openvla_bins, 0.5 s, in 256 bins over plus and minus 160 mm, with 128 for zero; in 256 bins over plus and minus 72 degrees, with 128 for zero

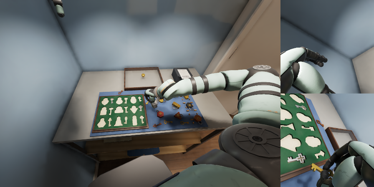R 51 45 608, -3 65 76, -59 -62 51, 0, tips 15 30 90, 16 43 92, 6 37 55. L -196 -214 242, -21 59 78, 46 76 -45, 81, tips 13 10 103, 18 -89 104, 3 -90 105. Base. Head -22 45. Camera 564, 3 -66 -75

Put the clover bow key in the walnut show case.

110 157 102 129 95 89 0 128 128 128 128 128 128 128 128 128 128 128 128 128 128 128 255 128 128 128 128 128 128 128 128 128 128 128 128 128 128
